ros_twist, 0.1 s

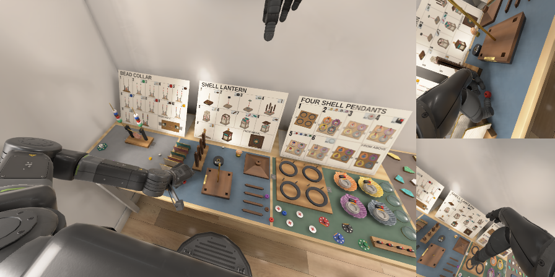R 437 0 579, 0 0 -100, 100 0 0, 96, tips 15 -12 123, 21 106 124, 4 106 125, -13 107 122, -28 104 102. L 332 205 7, 12 20 -97, -84 54 1, 13, tips 17 -27 106, 17 -67 108, 6 -44 74, -10 -41 66, -22 -39 60. Base. Head 15 49. Camera 71 22 656, 63 17 -76, 25 -97 0

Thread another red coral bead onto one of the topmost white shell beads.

right_twist: {linear: {x: 0.000, y: 0.000, z: 0.000}, angular: {x: 0.00, y: 0.00, z: 0.00}}
right_gripper: {position: 0.096}
right_thumb: {thumb_x: 0.000, thumb_y: 0.000, thumb_z: 0.000}
right_index: {index_x: 0.000, index_y: 0.000, index_z: 0.000}
right_middle: {middle_x: 0.000, middle_y: 0.000, middle_z: 0.000}
right_ring: {ring_x: 0.000, ring_y: 0.000, ring_z: 0.000}
right_little: {little_x: 0.000, little_y: 0.000, little_z: 0.000}
left_twist: {linear: {x: -0.001, y: -0.001, z: -0.020}, angular: {x: 0.00, y: 0.00, z: 0.00}}
left_gripper: {position: 0.013}
left_thumb: {thumb_x: 0.000, thumb_y: 0.000, thumb_z: 0.000}
left_index: {index_x: 0.000, index_y: 0.000, index_z: 0.000}
left_middle: {middle_x: 0.000, middle_y: 0.000, middle_z: 0.000}
left_ring: {ring_x: 0.000, ring_y: 0.000, ring_z: 0.000}
left_little: {little_x: 0.000, little_y: 0.000, little_z: 0.000}
cmd_vel: {linear: {x: 0.000, y: 0.000}, angular: {z: 0.00}}
head: {pan: 0.00, tilt: 0.00}
